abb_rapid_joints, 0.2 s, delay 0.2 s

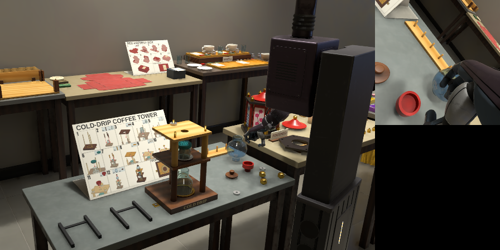R joints 42 75 -101 115 -12 -41 100, 343 -296 131, 2 -1 -100, 100 3 2, 26, tips 14 12 90, 13 66 91, 5 37 62, -8 34 56, -18 33 50. Torso joints 793. Base. Camera -463 1128 777, 61 -72 -33, -76 -65 3
MoveAbsJ [41.6,74.8,-101.3,115.1,-11.7,-40.6,99.8], vmax, fine, tool0;
g_MoveTo 26.5;
Set_thumb [13.8,12.3,90.1];
Set_index [13.1,66.1,91.4];
Set_middle [5.1,36.7,62.1];
Set_ring [-8.3,34.0,55.6];
Set_little [-18.0,33.0,49.8];
Set_torso [793.1];
Set_base [0.0,0.0,0.0];

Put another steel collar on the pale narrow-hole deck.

MoveAbsJ [29.0,68.9,-97.3,97.7,-21.3,-40.0,122.8], vmax, fine, tool0;
g_MoveTo 26.1;
Set_index [13.4,66.0,91.8];
Set_middle [5.1,36.1,62.4];
Set_ring [-8.4,34.2,55.8];
Set_little [-17.4,33.0,49.0];
